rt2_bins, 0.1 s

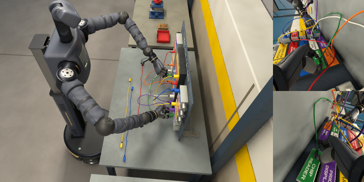R 661 -224 75, 90 -7 -44, 5 100 -6, 4, tips 17 34 124, 16 61 126, 6 45 63, -10 43 56, -22 42 51. L 667 81 141, 82 -8 -57, 9 100 0, 6, tips 15 -32 124, 16 -60 125, 6 -45 62, -10 -42 56, -22 -42 51. Base. Camera 435 -960 1260, 0 62 -78, 100 -1 0

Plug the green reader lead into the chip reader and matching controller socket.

0 128 128 128 128 128 128 255 128 128 128 128 128 128 128 128 128 128 128 128 128 128 128 128 128 128 128 128 128 255 128 128 128 128 128 128 128 128 128 128 128 128 128 128 128 128 128 128
